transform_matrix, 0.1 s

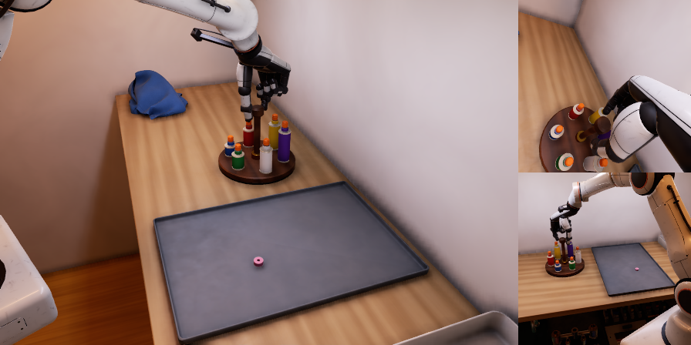R 803 66 170, -1 0 -100, 96 29 -1, 37, tips 21 26 176, 21 107 178, 9 62 105, -14 57 90, -31 57 81. Base. Camera 112 -676 603, 58 62 -53, 73 -68 1
matrix: -0.289 0.957 -0.008 0.803 0.957 0.289 0.004 0.066 0.006 -0.007 -1.000 0.170; gripper: 0.037; thumb: 0.021 0.026 0.176; index: 0.021 0.107 0.178; middle: 0.009 0.062 0.105; ring: -0.014 0.057 0.090; little: -0.031 0.057 0.081
base: 0.000 0.000 0.000

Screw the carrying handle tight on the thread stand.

matrix: -0.289 0.957 -0.007 0.802 0.957 0.289 0.003 0.063 0.005 -0.006 -1.000 0.193; index: 0.021 0.108 0.177; ring: -0.014 0.057 0.093; little: -0.030 0.057 0.083
